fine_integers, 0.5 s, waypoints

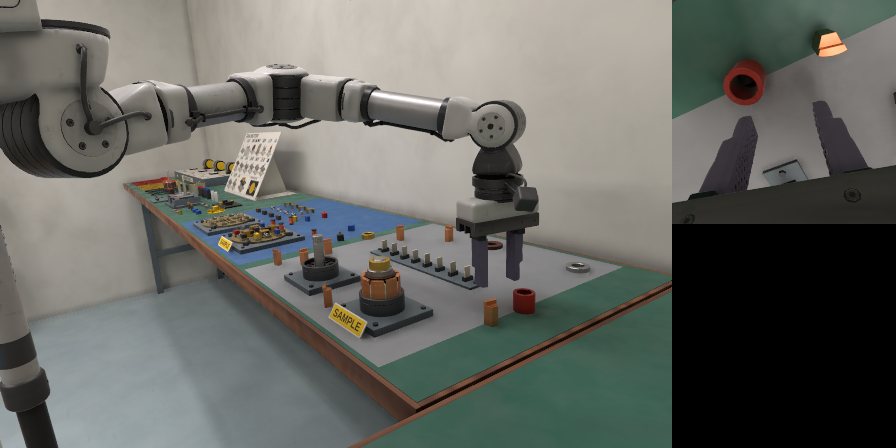R 763 -165 52, 0 1 -100, -98 21 0, 46. Base. Camera 240 -616 305, 47 85 -23, 86 -50 -8
76341,-16500,5219,-19725,24363,66,4572,0,0,0

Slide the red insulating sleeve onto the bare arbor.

77815,-19017,5988,-22923,21407,89,4572,0,0,0
